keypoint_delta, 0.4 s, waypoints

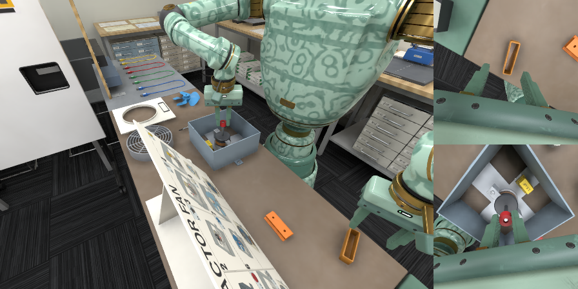R 18 385 541, 1 100 0, -100 1 -1, 21. L 313 403 180, 0 100 0, -79 0 62, 56. Base. Camera 491, -1 67 74, 100 1 0

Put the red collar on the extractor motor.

R499521501481499500520499500 L500500500 B500500500
